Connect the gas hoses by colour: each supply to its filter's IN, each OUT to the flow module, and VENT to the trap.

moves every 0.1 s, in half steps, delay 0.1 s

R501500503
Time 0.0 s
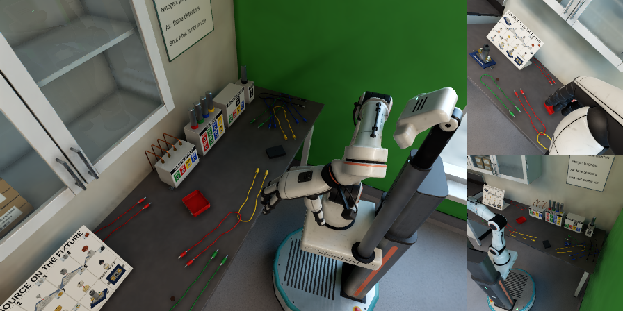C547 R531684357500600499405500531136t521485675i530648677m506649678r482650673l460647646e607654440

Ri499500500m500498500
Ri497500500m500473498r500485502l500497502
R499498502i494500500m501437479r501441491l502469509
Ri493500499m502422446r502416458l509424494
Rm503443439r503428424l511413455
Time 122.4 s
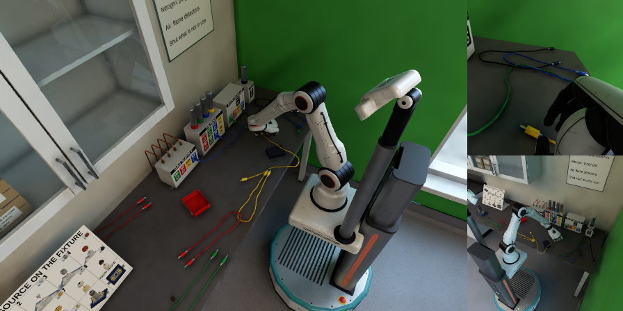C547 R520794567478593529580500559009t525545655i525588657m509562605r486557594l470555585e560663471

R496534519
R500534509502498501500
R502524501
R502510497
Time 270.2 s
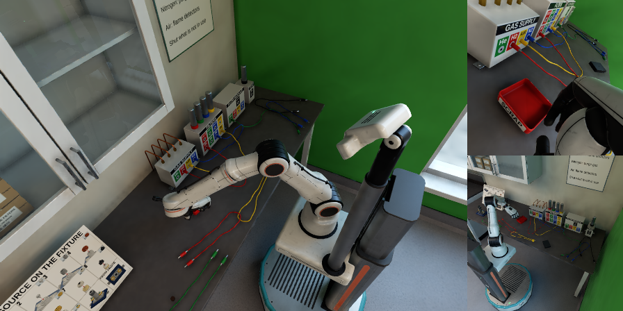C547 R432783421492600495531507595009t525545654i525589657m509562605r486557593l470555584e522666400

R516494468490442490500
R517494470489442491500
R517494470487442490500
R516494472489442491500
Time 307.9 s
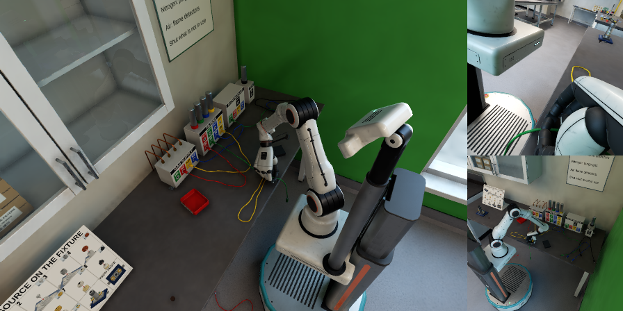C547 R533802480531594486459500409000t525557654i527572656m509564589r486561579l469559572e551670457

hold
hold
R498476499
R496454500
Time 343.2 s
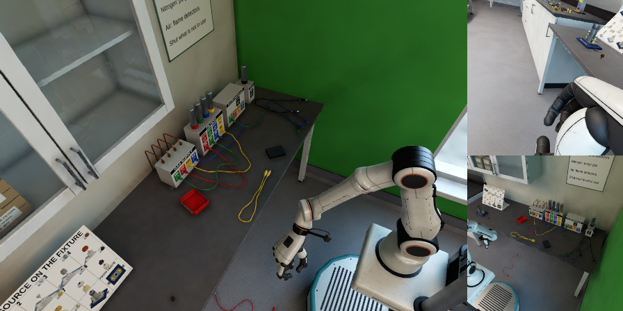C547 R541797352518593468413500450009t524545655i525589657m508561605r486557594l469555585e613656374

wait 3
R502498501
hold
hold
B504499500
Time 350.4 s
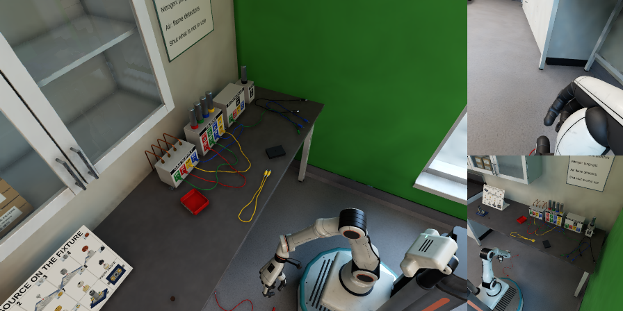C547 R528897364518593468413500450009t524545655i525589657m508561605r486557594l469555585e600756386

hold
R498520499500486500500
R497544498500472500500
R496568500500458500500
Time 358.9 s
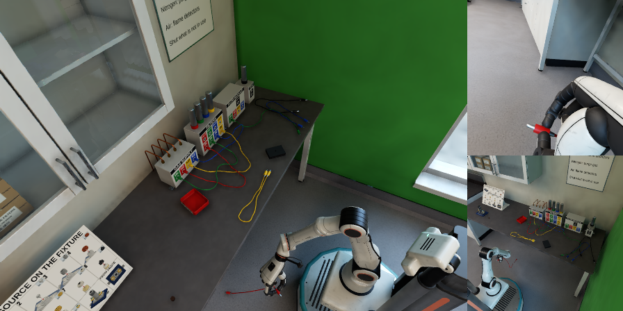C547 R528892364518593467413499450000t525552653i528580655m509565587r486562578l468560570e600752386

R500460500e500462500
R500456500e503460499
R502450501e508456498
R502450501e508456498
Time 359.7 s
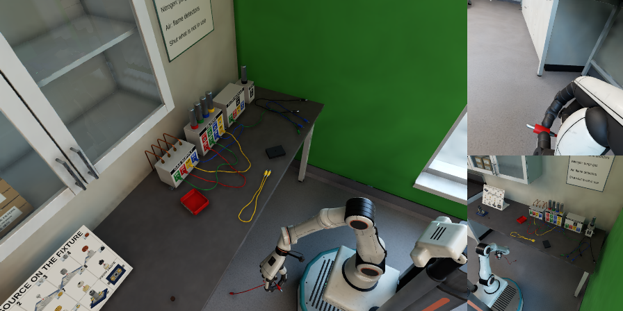C547 R528874365518593468413499450000t525552653i528580655m509564588r486562578l468560571e602734386

R500462500e497460501
R500460500e498460499
R502460501e500460500
R502458501e501460498
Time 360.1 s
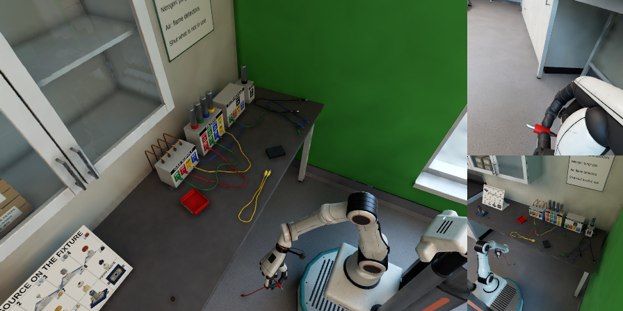C547 R528865365518593467413499450000t525552653i528580655m509564588r486562578l468560571e601725386

R503460499e500460500
R501460498e498460499
R500458500e501460498
R502460501e500462500
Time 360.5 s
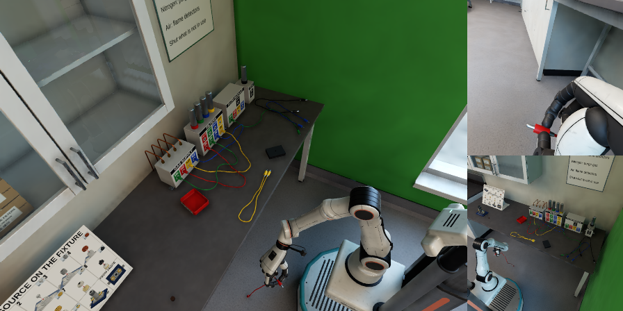C547 R528857364518593467413499450000t525552653i528580655m509564588r486562578l468560571e601719386

R502462501e500460500
R502462501e497462501
R500456500t502513494i501488494m500500501r500499501l501500501e503458499
R500454500e503458499
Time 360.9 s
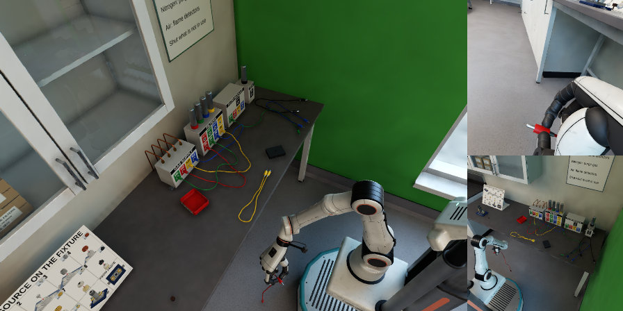C547 R528847364518593467413499450000t525552653i528580655m509564588r486562579l468559571e602708386

R502458501e500460500
R502462501e497460501
R502462501e497460501
R502456501e501458498
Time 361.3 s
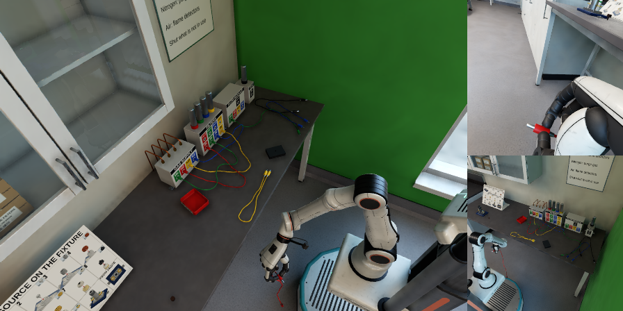C547 R528840364518593467413499450000t526552653i527580655m509564589r486561580l469559572e601701386

R502456501e501458498
R500456500e501458498
R500458500e500460500
R502460501e500460500
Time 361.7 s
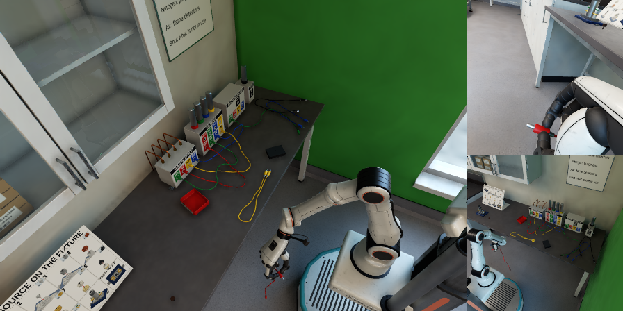C547 R528831364518593467413499450000t526552653i527580655m509564589r486561580l469559572e601692386

R502460501e500460500
R502458501e501460498
R502460501e500460500
R502460501e498460499
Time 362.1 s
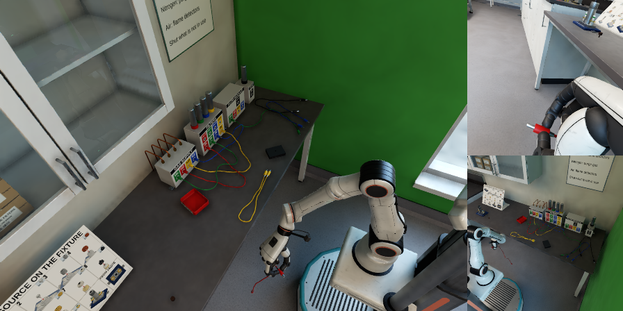C547 R528821365518593467413499450000t526552653i527580655m509564589r486561580l469559572e602681386

R503460499e500460500
R500460500e500460500
R500460500e500460500
R502458501e501460498
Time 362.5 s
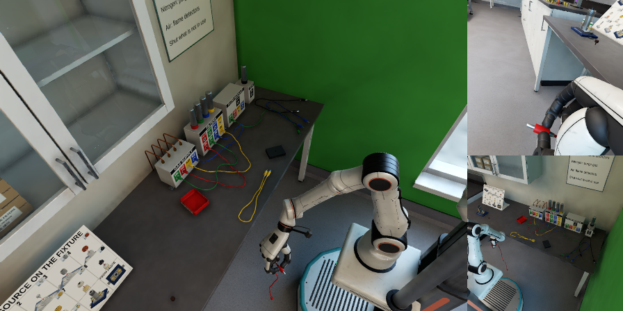C547 R528812364518593467413499450000t526552653i527580655m509564589r486561580l469559572e601672386

R502460501e500460500
R502460501e500460500
R502458501e501460498
R503460499e500460500
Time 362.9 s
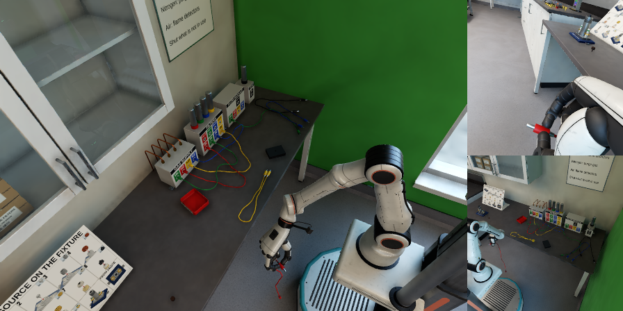C547 R528805365518593467413499450000t526552653i527580655m509564589r486561580l469559572e601666386

R502466501e495462502
R502474501e489468503
R502480501e495476502
R502486501e498486499
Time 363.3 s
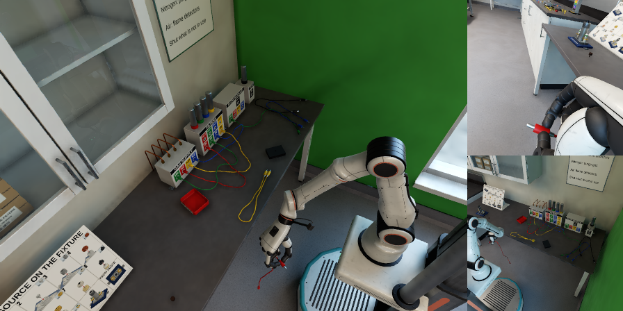C547 R528798365518593467413499450000t526552653i527580655m509564589r486561580l469559572e600658386

hold
hold
hold
hold
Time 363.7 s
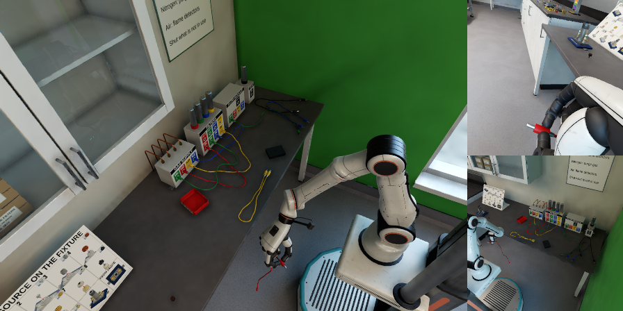C547 R528797365518593467413499450000t526552653i527580655m509564589r486561580l469559572e600656386

hold
hold
hold
hold
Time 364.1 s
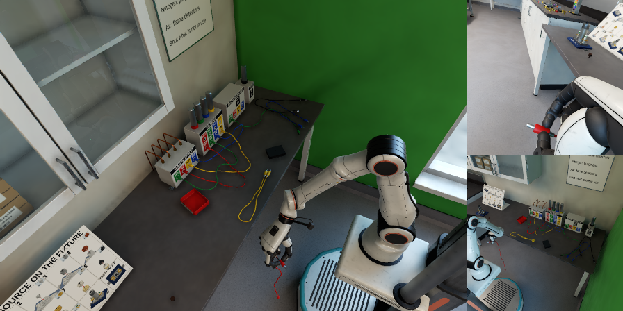C547 R528797365518593467413499450000t526552653i527580655m509564589r486561580l469559572e600656386

hold
hold
hold
Rt503513493i501489494
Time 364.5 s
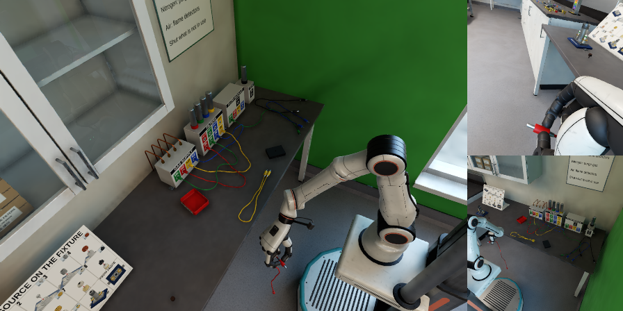C547 R528797365518593467413499450000t526552653i527580655m509564589r486561580l469559572e600656386

hold
Rt503516493i502486494
hold
hold
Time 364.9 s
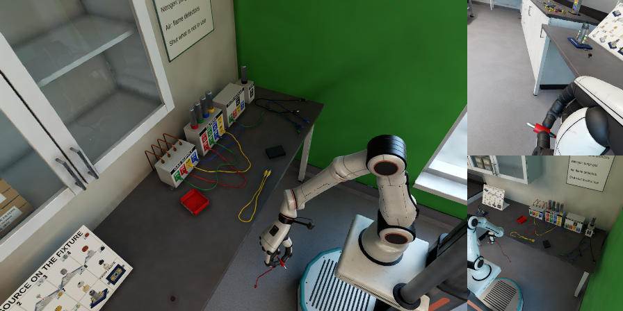C547 R528797365518593467413499450000t527552654i527580656m509564589r486561580l469559572e600656386

hold
hold
hold
hold
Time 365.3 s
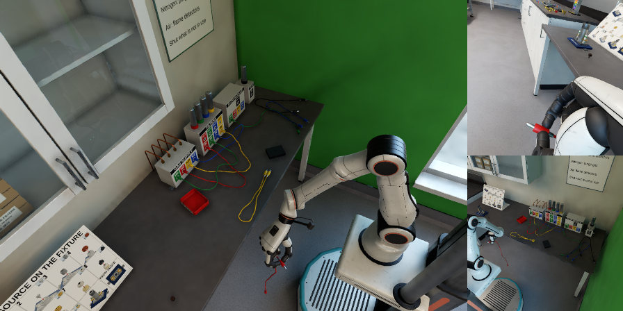C547 R528797365518593467413499450000t527552654i527580656m509564589r486561580l469559572e600656386

hold
hold
hold
hold
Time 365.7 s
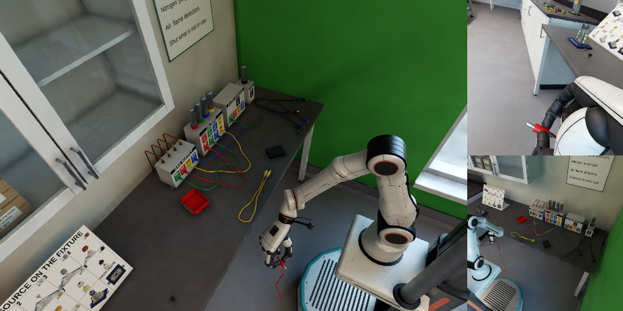C547 R528797365518593467413499450000t527552654i527580656m509564589r486561580l469559572e600656386

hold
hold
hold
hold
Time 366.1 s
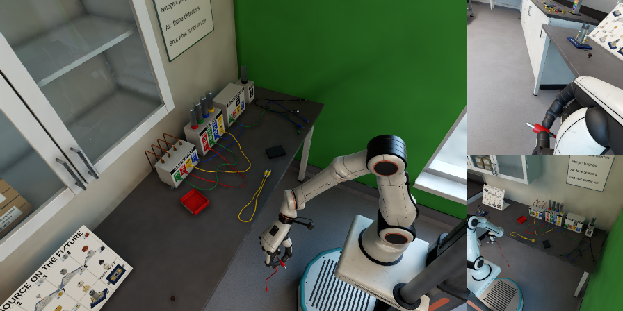C547 R528797365518593467413499450000t527552654i527580656m509564589r486561580l469559572e600656386

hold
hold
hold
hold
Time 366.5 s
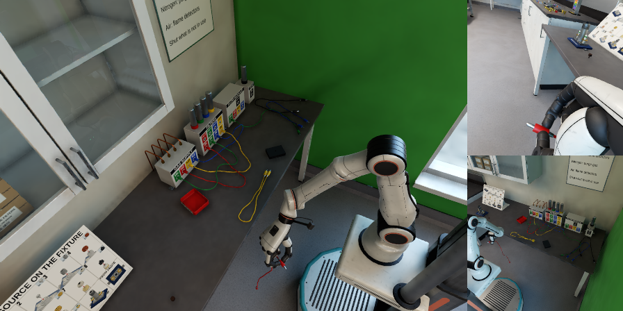C547 R528797365518593467413499450000t527552654i527580656m509564589r486561580l469559572e600656386

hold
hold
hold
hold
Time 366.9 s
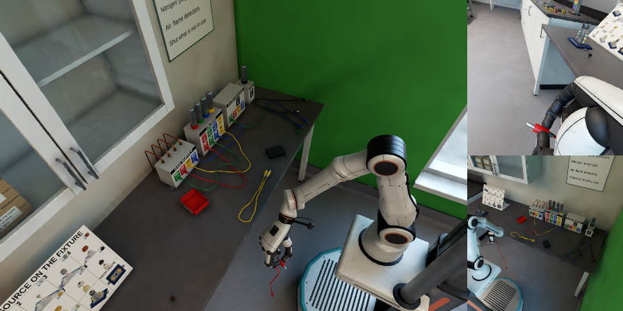C547 R528797365518593467413499450000t527552654i527580656m509564589r486561580l469559572e600656386

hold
Rt501515493i502486492
hold
hold
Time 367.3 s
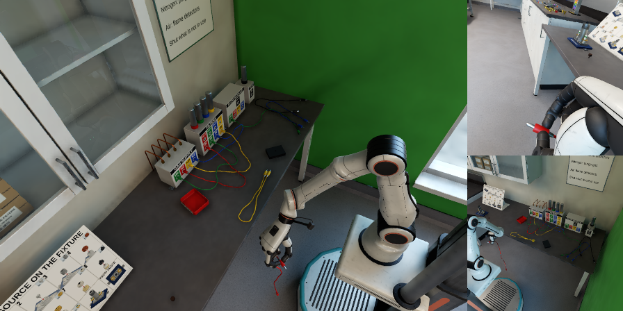C547 R528797365518593467413499450000t527552654i526580656m509564589r486561580l469559572e600656386

hold
hold
hold
hold
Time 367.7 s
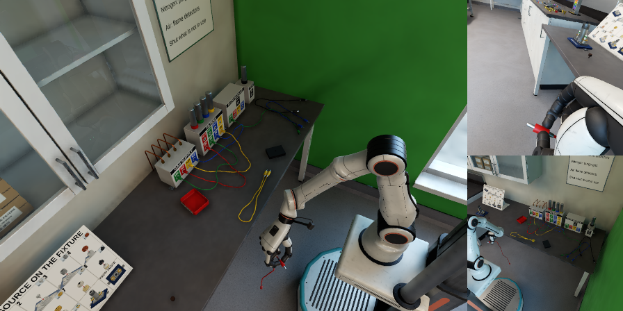C547 R528797365518593467413499450000t527552654i526580656m509564589r486561580l469559572e600656386

hold
hold
hold
hold
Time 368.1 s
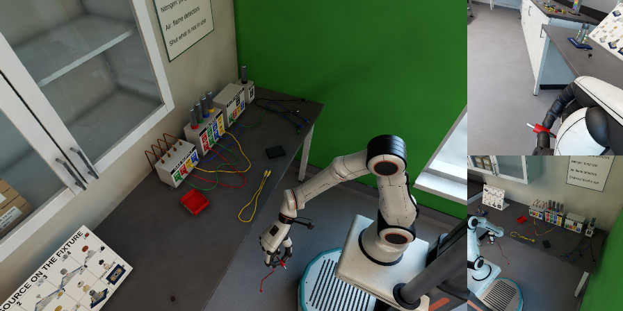C547 R528797365518593467413499450000t527552654i526580656m509564589r486561580l469559572e600656386

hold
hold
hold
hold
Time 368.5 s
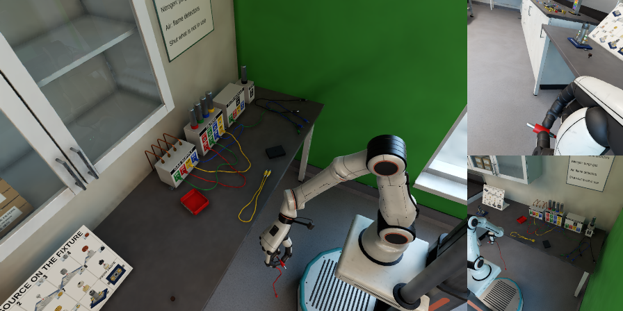C547 R528797365518593467413499450000t527552654i526580656m509564589r486561580l469559572e600656386

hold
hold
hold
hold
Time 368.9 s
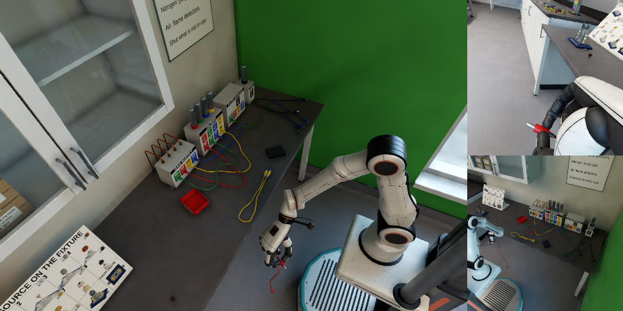C547 R528797365518593467413499450000t527552654i526580656m509564589r486561580l469559572e600656386

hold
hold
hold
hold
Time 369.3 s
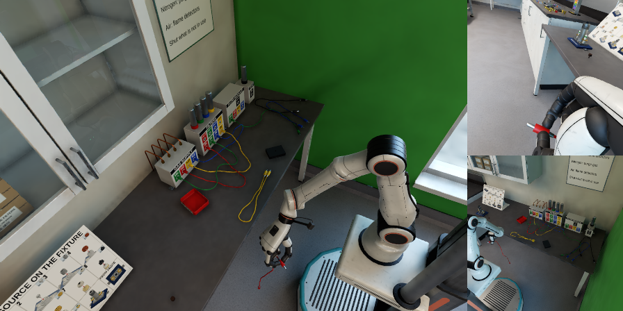C547 R528797365518593467413499450000t527552654i526580656m509564589r486561580l469559572e600656386

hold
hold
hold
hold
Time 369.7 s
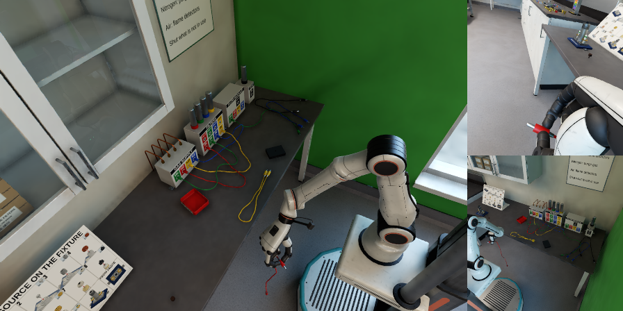C547 R528797365518593467413499450000t527552654i526580656m509564589r486561580l469559572e600656386

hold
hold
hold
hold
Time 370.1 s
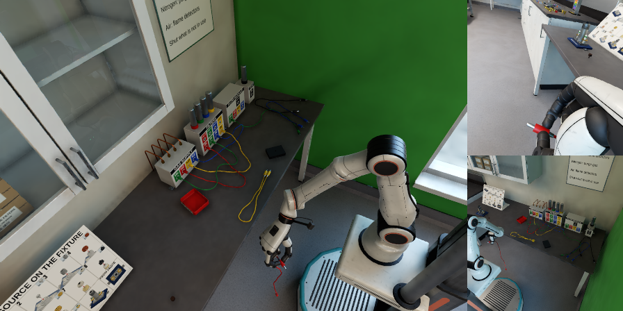C547 R528797365518593467413499450000t527552654i526580656m509564589r486561580l469559572e600656386

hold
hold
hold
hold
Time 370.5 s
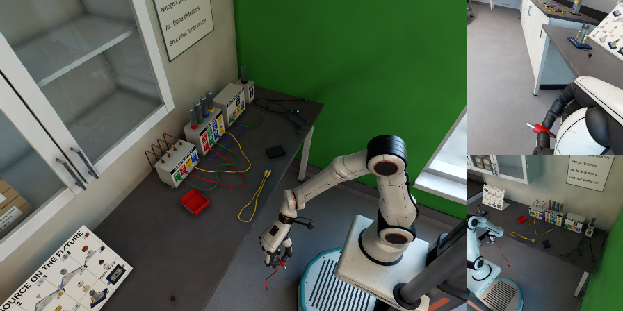C547 R528797365518593467413499450000t527552654i526580656m509564589r486561580l469559572e600656386

Rt500515493
hold
hold
hold
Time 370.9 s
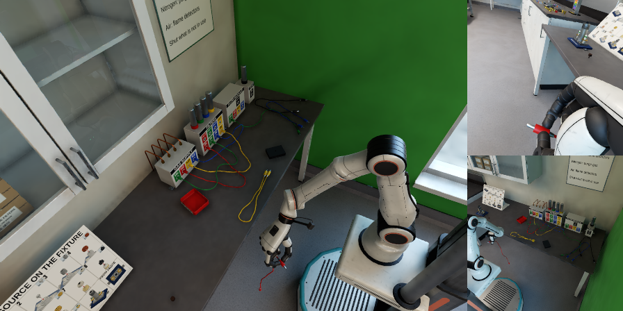C547 R528797365518593467413499450000t526552654i526580656m509564589r486561580l469559572e600656386

hold
hold
hold
hold
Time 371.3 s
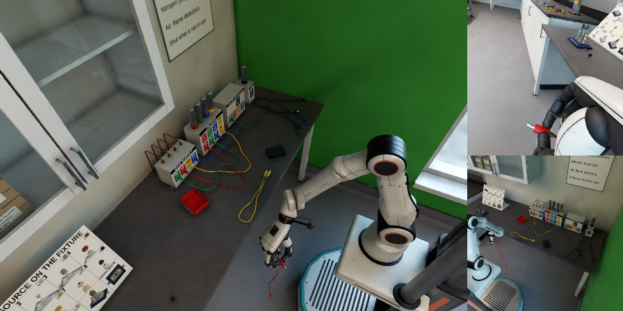C547 R528797365518593467413499450000t526552654i526580656m509564589r486561580l469559572e600656386

hold
hold
hold
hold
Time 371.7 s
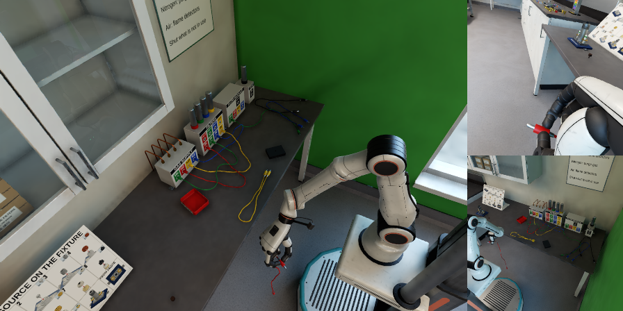C547 R528797365518593467413499450000t526552654i526580656m509564589r486561580l469559572e600656386

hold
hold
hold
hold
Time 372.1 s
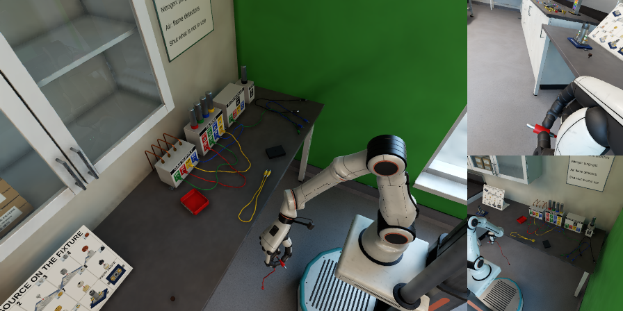C547 R528797365518593467413499450000t526552654i526580656m509564589r486561580l469559572e600656386

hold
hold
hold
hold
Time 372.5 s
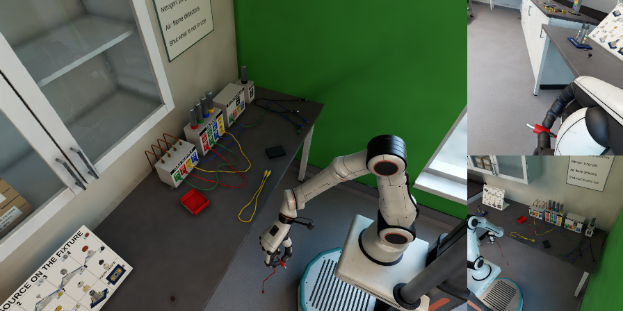C547 R528797365518593467413499450000t526552654i526580656m509564589r486561580l469559572e600656386

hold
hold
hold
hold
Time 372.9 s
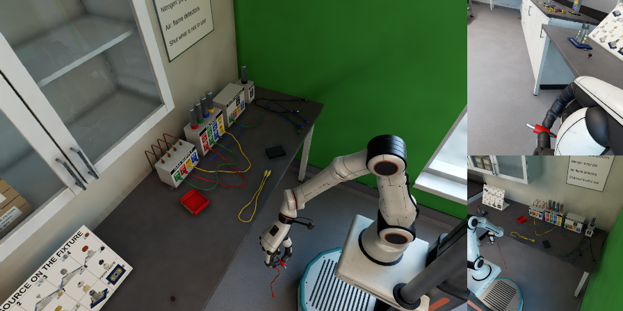C547 R528797365518593467413499450000t526552654i526580656m509564589r486561580l469559572e600656386

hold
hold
R503478499
R500454500
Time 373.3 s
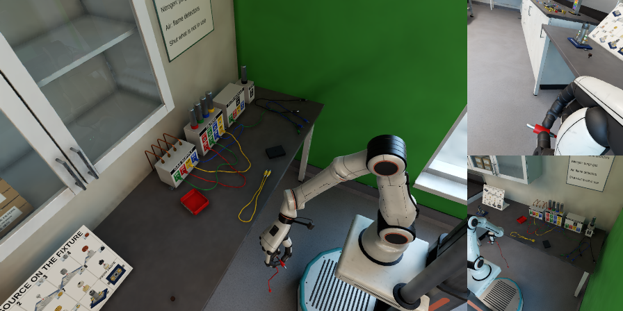C547 R528797365518593467413499450000t526552654i526580656m509564589r486561580l469559572e600656386

R500428500500502500500t502517491i503484490
R498412499497504498500t502520489i504481488
R495398497495508497500t503523487i505478486
R493392496494510494500t503526485i505475484
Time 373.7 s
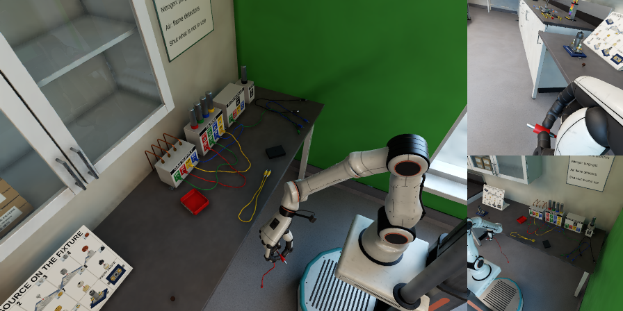C547 R527778364517592465411499454000t526553654i526580656m509564589r486561580l469559572e615651381

R492386493491512492500t504529482i506473481
R490392494488514493500t504532480i507470478
R486390492487518495500
R484388491485520494500
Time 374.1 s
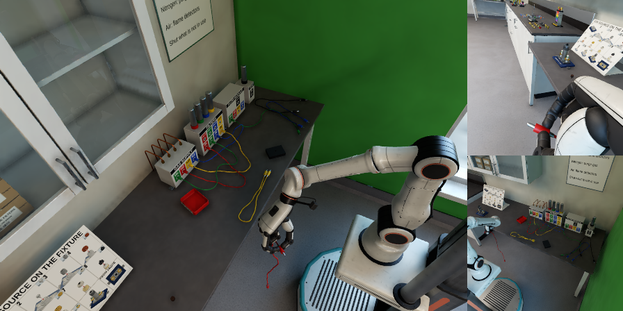C547 R525753362516589456406499465000t526553654i526580656m509564589r486561580l469559572e630650376

R484392491483522493500
R482394492482522495500
R483392490481522496500
R483392490481522496500
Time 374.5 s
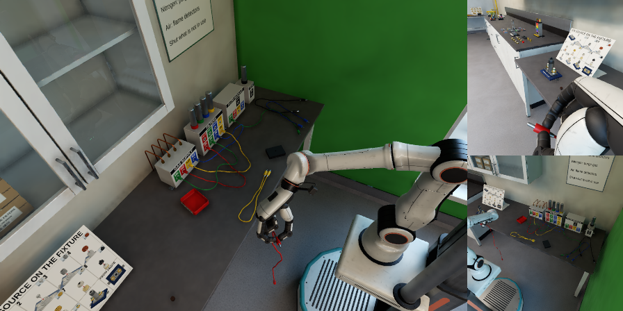C547 R521732359512583445402500479000t526553654i526580656m509564589r486561580l469559572e636650373

R483394493483522497500
R483392493482522499500
R484394491482522499500
R483392493482522499500
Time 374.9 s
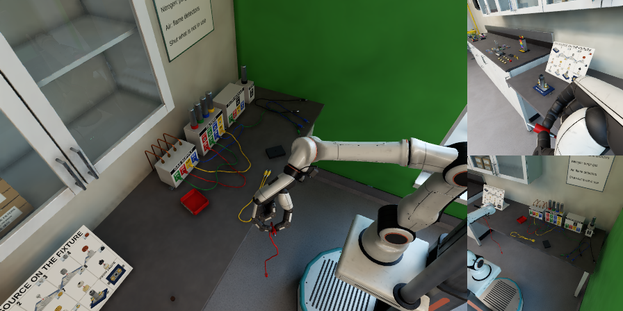C547 R517708357502574433400500496000t526553654i526580656m509564589r486561580l469559572e644651371

R482394495483522502500
R482394495485522503500
R485392494485520503500
R485392494482520504500
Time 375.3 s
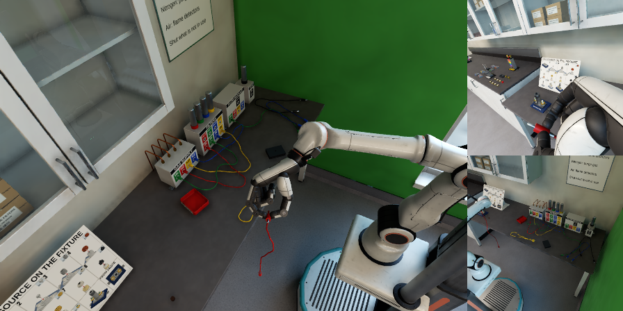C547 R512684354490566425401500513000t526553654i526580656m509564589r486561580l469559572e649652369

R483394493482522504500
R482396495484522505500
R482392495483522506500
R479394497484524507500
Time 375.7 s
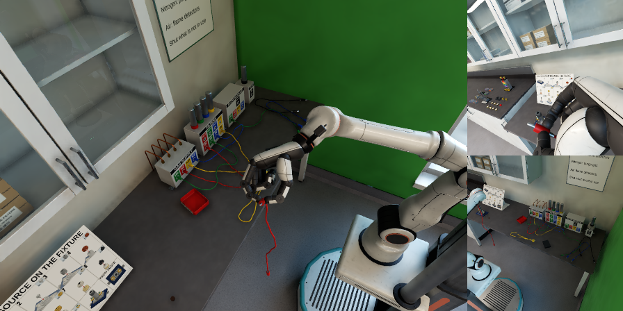C547 R507657352475554420405501530000t526553654i526580656m509564589r486561580l469559572e651652369

R476396498483524509500
R469400501483524509500
R460402505483526509500
R453406510482528511500
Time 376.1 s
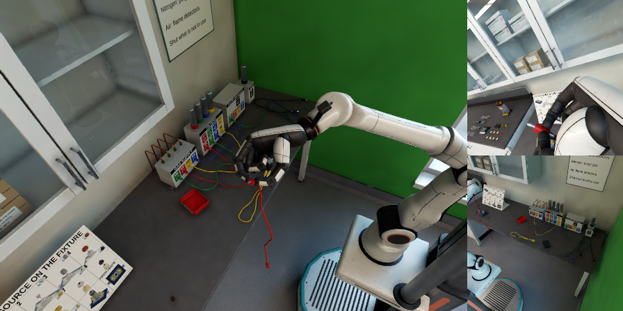C547 R499633352457543420412500547000t526553654i526580656m509564589r486561580l469559572e649652372

R441420515484530512500
R430434522486530513500
R424458528488526509500
R428482530491524508500
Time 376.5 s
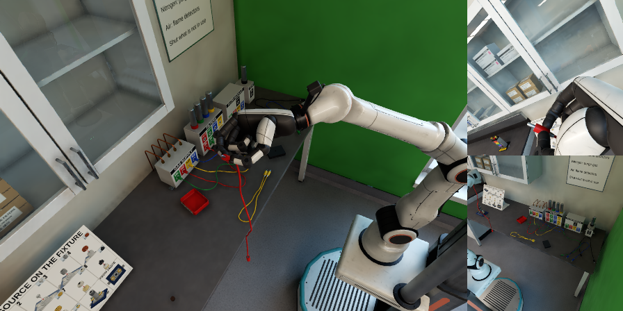C547 R483618357439531427423500564000t526553654i526580656m509564589r486561580l469559572e640650374

R440498528493518508500
R459506520495512504500
R479506513
R494502506
